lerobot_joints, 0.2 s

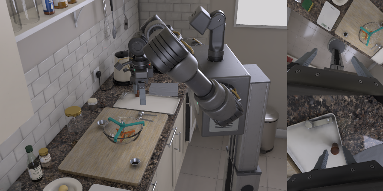R joints 95 75 -126 73 -61 9 111, 394 -684 52, 0 0 -100, -36 -93 0, 46. L joints 142 24 -94 121 -77 49 -168, 362 137 464, 0 0 -100, 0 -100 0, 110. Torso joints 875. Base. Camera 367 1242 1063, -1 -88 -48, -100 3 -5
{"right_j1.pos": 95.4, "right_j2.pos": 75.3, "right_j3.pos": -125.8, "right_j4.pos": 73.3, "right_j5.pos": -60.9, "right_j6.pos": 9.4, "right_j7.pos": 111.4, "right_grip.pos": 42, "left_j1.pos": 142.3, "left_j2.pos": 23.6, "left_j3.pos": -94.4, "left_j4.pos": 121.2, "left_j5.pos": -77.0, "left_j6.pos": 49.4, "left_j7.pos": -168.3, "left_grip.pos": 100, "t1.pos": 874.6, "forward.pos": 0.0, "left.pos": 0.0, "turn_left.pos": 0.0}

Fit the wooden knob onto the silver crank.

{"right_j1.pos": 91.9, "right_j2.pos": 74.3, "right_j3.pos": -125.7, "right_j4.pos": 72.1, "right_j5.pos": -57.4, "right_j6.pos": 10.0, "right_j7.pos": 112.0, "right_grip.pos": 42, "left_j1.pos": 142.3, "left_j2.pos": 23.7, "left_j3.pos": -94.4, "left_j4.pos": 121.3, "left_j5.pos": -77.0, "left_j6.pos": 49.4, "left_j7.pos": -168.3, "left_grip.pos": 100, "t1.pos": 874.6, "forward.pos": 0.0, "left.pos": 0.0, "turn_left.pos": 0.0}
